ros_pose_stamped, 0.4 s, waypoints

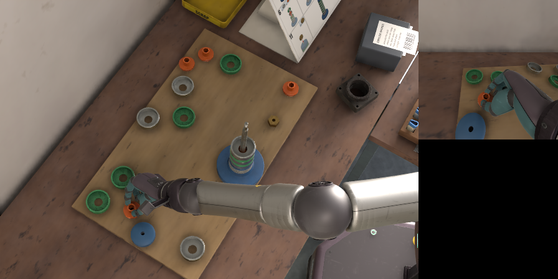R 782 64 38, 37 34 -87, 68 -73 0, 8, tips 15 29 124, 16 61 126, 7 44 74, -10 40 66, -22 39 60. Camera 515 514 1500, 7 -41 -91, -98 -20 1
pose: {position: {x: 0.7822, y: 0.0639, z: 0.0375}, orientation: {x: -0.899, y: -0.354, z: -0.240, w: 0.093}}
gripper: {position: 0.0082}
thumb: {thumb_x: 0.0154, thumb_y: 0.0290, thumb_z: 0.1240}
index: {index_x: 0.0159, index_y: 0.0606, index_z: 0.1257}
middle: {middle_x: 0.0065, middle_y: 0.0438, middle_z: 0.0741}
ring: {ring_x: -0.0099, ring_y: 0.0403, ring_z: 0.0660}
little: {little_x: -0.0216, little_y: 0.0394, little_z: 0.0596}

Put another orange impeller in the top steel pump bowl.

pose: {position: {x: 0.7823, y: 0.0639, z: 0.0377}, orientation: {x: -0.899, y: -0.353, z: -0.240, w: 0.093}}
gripper: {position: 0.0000}
thumb: {thumb_x: 0.0154, thumb_y: 0.0349, thumb_z: 0.1228}
index: {index_x: 0.0163, index_y: 0.0529, index_z: 0.1236}
middle: {middle_x: 0.0065, middle_y: 0.0438, middle_z: 0.0726}
ring: {ring_x: -0.0100, ring_y: 0.0403, ring_z: 0.0652}
little: {little_x: -0.0210, little_y: 0.0394, little_z: 0.0587}
